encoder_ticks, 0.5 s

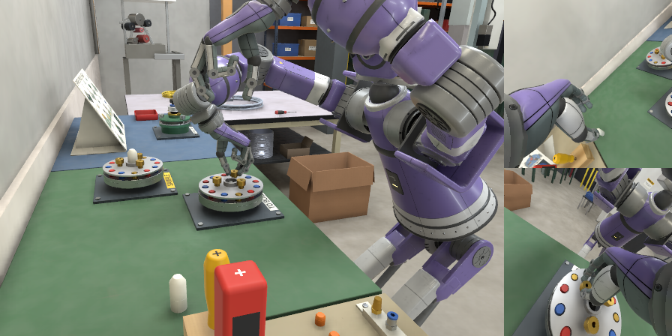R joints 147 20 -121 78 -36 101 47, 467 -103 90, 0 -1 -100, -100 -1 0, 12, tips 14 33 123, 25 60 124, 5 61 124, -10 43 56. L joints 154 45 -78 85 91 -94 30, 556 203 342, 0 0 -100, -98 19 0, 44, tips 15 -17 124, 24 -77 126, 6 -76 125, -10 -40 66. Torso joints 331. Base. Camera 702 800 436, -28 -90 -34, -96 29 2
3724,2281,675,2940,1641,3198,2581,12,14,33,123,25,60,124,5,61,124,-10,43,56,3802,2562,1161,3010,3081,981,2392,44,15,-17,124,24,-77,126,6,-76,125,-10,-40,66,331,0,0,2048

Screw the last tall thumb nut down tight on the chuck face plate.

3749,2511,693,3131,1670,2832,3168,0,21,67,106,21,45,118,5,45,116,-10,43,56,3801,2563,1161,3011,3081,981,2392,44,15,-17,124,24,-77,126,6,-76,125,-10,-40,66,331,0,0,2048
